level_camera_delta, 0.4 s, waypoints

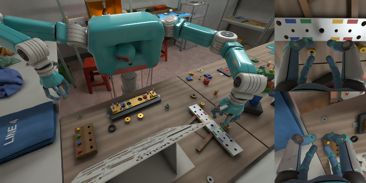R -359 392 409, 0 100 0, 82 0 -57, 24, tips 0 -18 123, 19 0 123, 0 19 123, -19 0 123. L 378 506 345, -1 100 1, -92 -1 38, 41, tips 0 28 123, 28 0 123, 0 -27 123, -28 0 123. Base. Camera 576, -2 68 73, 100 3 0

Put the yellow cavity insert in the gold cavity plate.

R500500500500500500501t500500500i500500500m500499500r500500500 L543519489500495499500t500500500i500500500m500500500r500500500 B500500500
